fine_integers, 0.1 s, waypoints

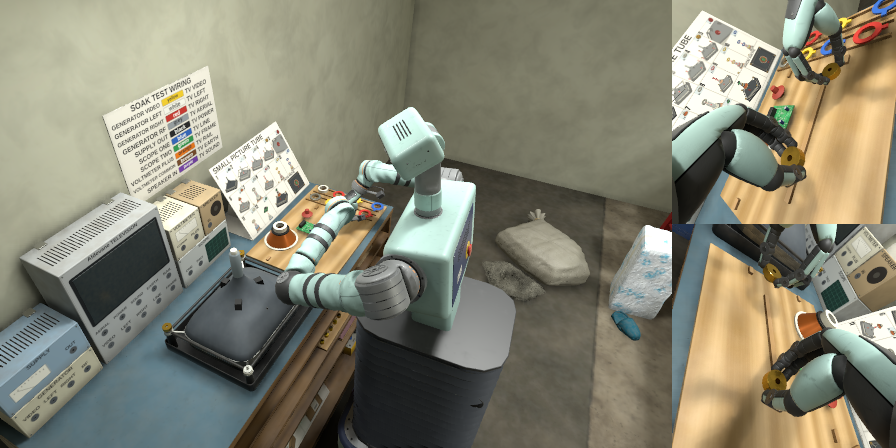R 386 -308 854, 1 0 -100, 68 74 0, 18, tips 13 24 104, 20 55 106, 6 54 106. L 388 -167 883, 0 -1 -100, -77 64 0, 18, tips 13 -24 105, 21 -55 105, 6 -56 105. Base. Camera -99 873 1868, 32 -71 -63, -91 -41 0
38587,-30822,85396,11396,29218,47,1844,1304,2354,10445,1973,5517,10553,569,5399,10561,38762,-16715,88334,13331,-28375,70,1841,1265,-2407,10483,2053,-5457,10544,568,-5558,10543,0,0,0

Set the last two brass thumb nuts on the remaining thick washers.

38585,-30168,87298,11421,29238,62,383,1378,3362,10198,1900,5029,10440,551,4929,10404,38588,-14575,90292,13715,-28280,-87,418,1354,-3262,10213,1987,-5081,10432,540,-4980,10353,-11,-6,4
